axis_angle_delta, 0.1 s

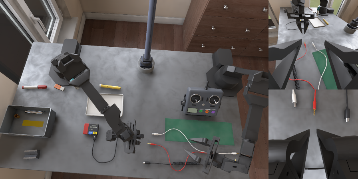R 450 -21 48, 7 39 -92, 100 3 9, 14. L 474 194 177, -37 -85 -38, -92 38 5, 48. Camera 579 -45 999, -39 -1 -92, -7 100 1

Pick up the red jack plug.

right position: 0.2 0.6 -0.5; rotation: 0.11 -0.06 -0.99 0.4
left position: 0.1 -0.1 -0.2; rotation: -0.55 0.58 0.60 0.7
